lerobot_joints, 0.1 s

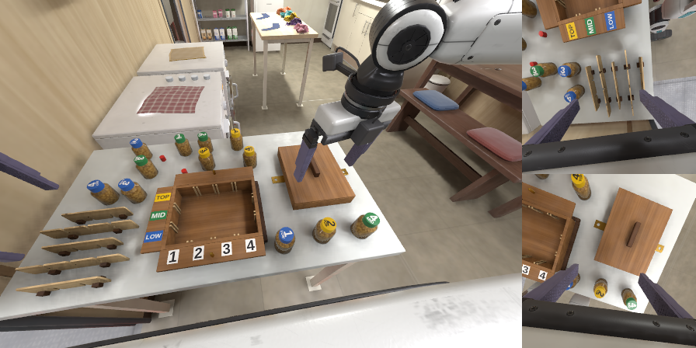R joints 121 51 -109 122 104 -82 55, 398 -199 188, 11 2 -99, 21 -98 0, 128. L joints 127 90 -111 124 92 -96 -58, 361 406 181, 16 2 -99, -99 3 -16, 128. Torso joints 377. Base. Head -8 51. Camera 146 -11 501, 63 -9 -77, -14 -99 0
{"right_j1.pos": 120.9, "right_j2.pos": 51.3, "right_j3.pos": -109.0, "right_j4.pos": 121.6, "right_j5.pos": 104.0, "right_j6.pos": -81.7, "right_j7.pos": 55.0, "right_grip.pos": 100, "left_j1.pos": 126.6, "left_j2.pos": 90.0, "left_j3.pos": -111.3, "left_j4.pos": 124.0, "left_j5.pos": 92.4, "left_j6.pos": -96.0, "left_j7.pos": -57.6, "left_grip.pos": 100, "t1.pos": 377.4, "forward.pos": 0.0, "left.pos": 0.0, "turn_left.pos": 0.0, "pan.pos": -8.3, "tilt.pos": 50.8}

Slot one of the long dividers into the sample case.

{"right_j1.pos": 120.9, "right_j2.pos": 51.3, "right_j3.pos": -109.0, "right_j4.pos": 121.6, "right_j5.pos": 104.0, "right_j6.pos": -81.7, "right_j7.pos": 55.0, "right_grip.pos": 100, "left_j1.pos": 125.9, "left_j2.pos": 91.0, "left_j3.pos": -110.3, "left_j4.pos": 123.2, "left_j5.pos": 95.6, "left_j6.pos": -100.9, "left_j7.pos": -57.7, "left_grip.pos": 100, "t1.pos": 377.4, "forward.pos": -0.2, "left.pos": 0.1, "turn_left.pos": 0.0, "pan.pos": -8.3, "tilt.pos": 50.7}
